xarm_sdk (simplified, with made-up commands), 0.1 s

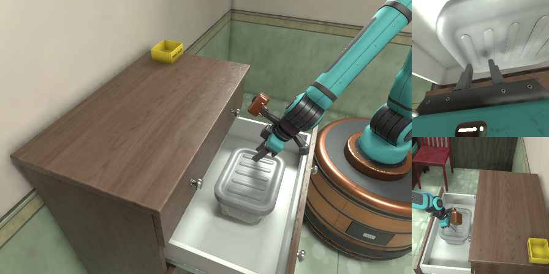R 658 -42 162, 32 -33 -89, 71 70 0, 36. Camera 1082 500 816, -30 -69 -66, -92 39 1
arm.set_servo_cartesian([658.2, -42.3, 162.3, -179.8, 27.3, 134.7])
arm.set_gripper_position(279)

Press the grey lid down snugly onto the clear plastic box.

arm.set_servo_cartesian([698.1, -7.4, 161.0, -180.0, 24.7, 134.7])
